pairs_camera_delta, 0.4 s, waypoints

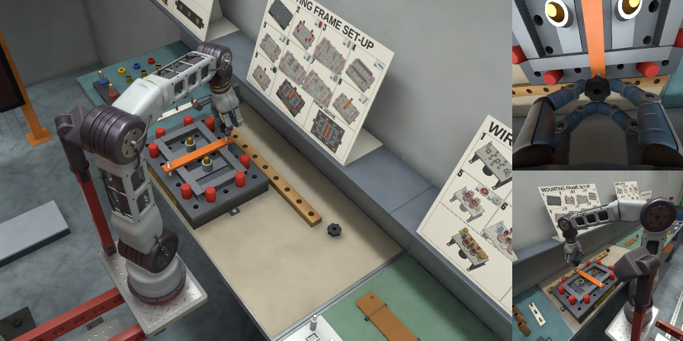R -80 -137 1517, 12 63 77, -52 -62 59, 27, tips 19 -21 146, 18 22 146, -18 5 141, -18 -6 141. Base. Camera 1161, 0 -68 -73

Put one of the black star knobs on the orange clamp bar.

position x=-1 y=+2 z=+6 rotation rx=+0.3 ry=-0.2 rz=+0.1 grip=-15 thumb thumb_x=+0 thumb_y=+26 thumb_z=-12 index index_x=+0 index_y=-36 index_z=-18 middle middle_x=+0 middle_y=-20 middle_z=-11 ring ring_x=+0 ring_y=+20 ring_z=-11 | base forward=+0 left=+0 turn_left=+0.0
